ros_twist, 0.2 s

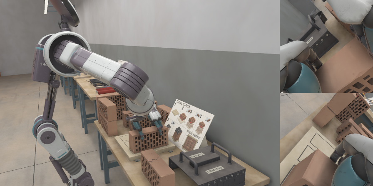R 407 -246 139, 19 -2 -98, 11 99 0, 55, tips 22 6 154, 22 109 155, 8 55 85. L 539 -261 138, 19 -3 -98, 11 99 -1, 54, tips 22 -7 153, 21 -109 155, 9 -54 85. Base. Camera -209 -1404 752, 47 85 -25, 87 -49 -5

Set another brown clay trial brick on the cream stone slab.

right_twist: {linear: {x: 0.004, y: 0.008, z: 0.059}, angular: {x: 0.00, y: 0.00, z: 0.00}}
right_gripper: {position: 0.053}
right_thumb: {thumb_x: -0.001, thumb_y: 0.009, thumb_z: 0.000}
right_index: {index_x: -0.001, index_y: -0.009, index_z: 0.000}
right_middle: {middle_x: 0.000, middle_y: -0.002, middle_z: 0.024}
left_twist: {linear: {x: 0.001, y: 0.005, z: 0.058}, angular: {x: 0.00, y: 0.00, z: 0.00}}
left_gripper: {position: 0.052}
left_thumb: {thumb_x: -0.001, thumb_y: -0.009, thumb_z: 0.000}
left_index: {index_x: 0.000, index_y: 0.005, index_z: 0.000}
left_middle: {middle_x: 0.000, middle_y: -0.005, middle_z: 0.017}
cmd_vel: {linear: {x: 0.000, y: 0.000}, angular: {z: 0.00}}
